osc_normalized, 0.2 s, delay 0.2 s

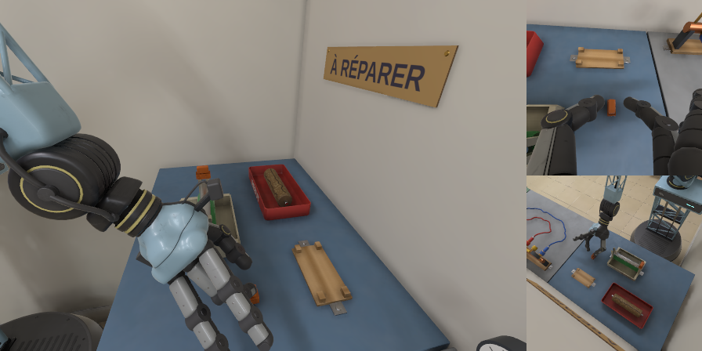R 764 -212 75, 71 -5 -71, -3 -100 4, 32, tips 0 -29 176, 30 125 157, 0 27 178, -30 125 157. Camera 736 -490 405, 18 87 -46, 98 -20 2

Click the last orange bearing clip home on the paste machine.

[0.001, 0.001, -0.085, 0.000, 0.000, 0.000, 0.57, 0.000, 0.000, 0.000, 0.000, 0.000, 0.000, 0.000, 0.000, 0.000, 0.000, 0.000, 0.000]
